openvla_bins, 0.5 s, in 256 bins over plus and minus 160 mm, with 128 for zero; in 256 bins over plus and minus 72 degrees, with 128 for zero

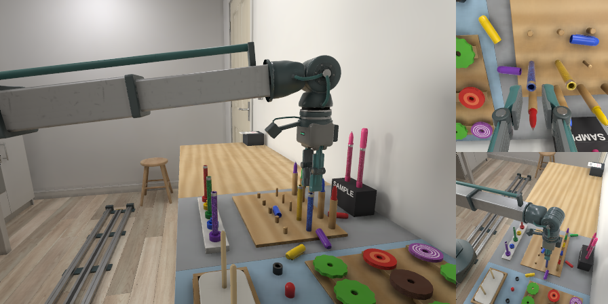R 186 66 567, 2 97 22, -18 -22 96, 24. Base. Camera 1141, -2 -97 -22

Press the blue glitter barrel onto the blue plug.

128 157 134 128 128 128 63 128 128 128
